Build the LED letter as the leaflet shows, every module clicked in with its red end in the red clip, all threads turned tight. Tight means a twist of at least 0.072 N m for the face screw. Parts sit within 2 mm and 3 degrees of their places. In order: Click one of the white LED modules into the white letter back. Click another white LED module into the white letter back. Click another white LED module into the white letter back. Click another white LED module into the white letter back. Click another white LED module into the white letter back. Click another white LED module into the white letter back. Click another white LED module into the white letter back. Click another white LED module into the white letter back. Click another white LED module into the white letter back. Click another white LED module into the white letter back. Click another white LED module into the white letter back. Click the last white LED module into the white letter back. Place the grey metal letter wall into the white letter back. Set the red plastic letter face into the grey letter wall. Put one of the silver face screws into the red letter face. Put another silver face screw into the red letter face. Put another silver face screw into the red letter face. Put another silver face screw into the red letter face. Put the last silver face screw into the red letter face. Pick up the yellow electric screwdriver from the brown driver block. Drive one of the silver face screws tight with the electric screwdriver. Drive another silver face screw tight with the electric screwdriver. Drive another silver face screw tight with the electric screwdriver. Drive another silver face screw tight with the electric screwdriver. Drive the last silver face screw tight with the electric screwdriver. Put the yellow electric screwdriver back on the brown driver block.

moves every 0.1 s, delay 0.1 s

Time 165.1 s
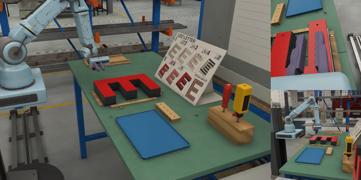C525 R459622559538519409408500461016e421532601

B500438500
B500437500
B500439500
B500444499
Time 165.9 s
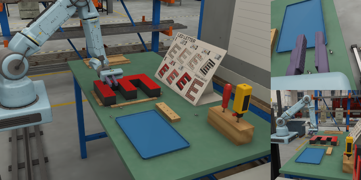C525 R478622514538519409408500461016e439532558

B500492500
hold
hold
hold
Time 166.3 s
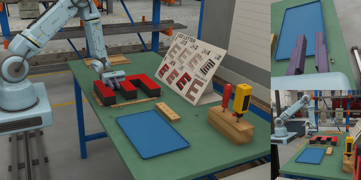C525 R479622511538519409408500461016e439532556

hold
R498503499505510502500
R495505498510521503500
R494508497515531503500
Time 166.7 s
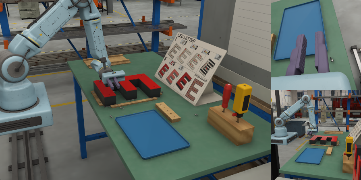C525 R478623511523526406403500476016e441531553

R492509498518537502500
R493510500520539499500
R493510501520539496500
R493510502519540494500
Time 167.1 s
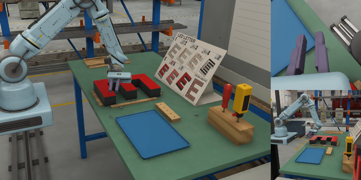C525 R475627510479549415403500524016e449530538

R495511503517540492500e514497457
R496511503516539489500
R497510503514539487500
R498509503512539485500
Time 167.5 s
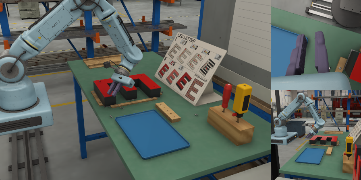C525 R473632512448571453433500574016e453528521

R499510503509538484500
R500510503507538483500
R501510502504538482500
R502511501501538481500
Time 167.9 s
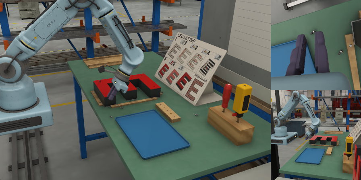C525 R473636513452588492483500599016e450523510

R502511500499536482500
R502511500497536483500
R503512499495535484500
R503513498493534484500
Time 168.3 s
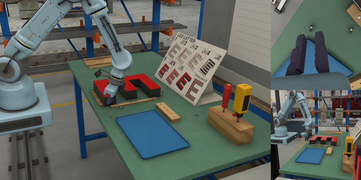C525 R474641513478597508538501593016e445519509

R502515497492532486500
R501518497492526490500
R501519498494517494500
R501512499497508497500
